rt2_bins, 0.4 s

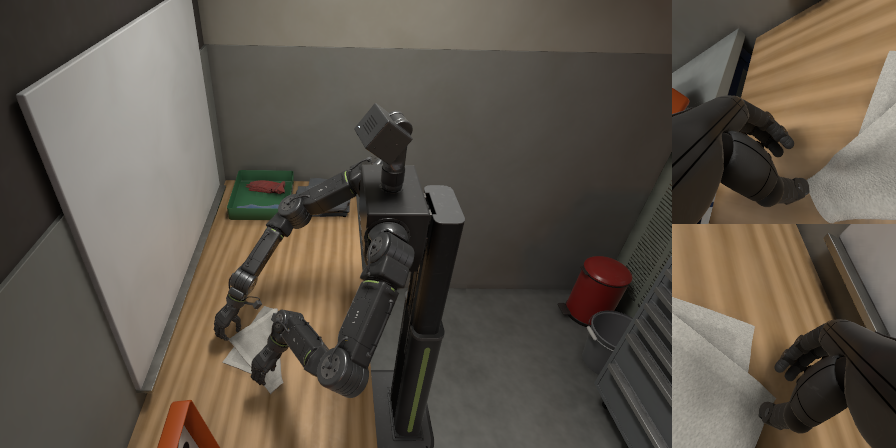R 552 73 52, -8 -7 -99, 76 64 -11, 31, tips 13 17 104, 18 61 105, 3 61 105, -11 61 103, -23 64 92. L 415 247 82, -7 -6 -100, -82 -57 9, 31, tips 12 -17 105, 18 -61 106, 3 -61 105, -11 -62 102, -23 -63 91. Base. Camera 240 1085 1254, -2 -81 -59, -100 1 2

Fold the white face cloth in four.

0 129 128 121 128 126 126 157 128 128 128 128 128 128 128 128 128 128 128 128 128 128 128 127 127 115 128 130 132 157 128 128 128 128 128 128 128 128 128 128 128 128 128 128 128 128 128 128
